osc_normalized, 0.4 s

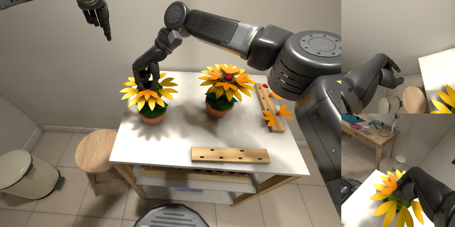R 470 116 990, -30 -3 -95, -9 100 0, 2, tips 15 34 125, 16 58 126, 6 44 72, -10 40 64, -21 39 58. L 622 264 1094, 0 0 -100, -94 -35 0, 8, tips 15 -31 125, 16 -63 126, 7 -44 74, -10 -41 66, -21 -39 59. Base. Head 5 49. Camera 97 8 1358, 61 5 -79, 8 -100 0

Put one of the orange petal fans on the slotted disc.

[0.002, -0.005, -0.015, 0.000, 0.000, 0.000, 0.98, -0.002, -0.007, 0.007, 0.002, 0.016, 0.003, 0.000, 0.000, 0.000, 0.000, 0.000, 0.000, 0.000, 0.000, 0.000, 0.000, 0.000, 0.000, 0.000, 0.000, 0.000, 0.85, 0.000, 0.000, 0.000, 0.000, 0.000, 0.000, 0.000, 0.000, 0.000, 0.000, 0.000, 0.000, 0.000, 0.000, 0.000, 0.000, 0.000, 0.000, 0.000, 0.000]
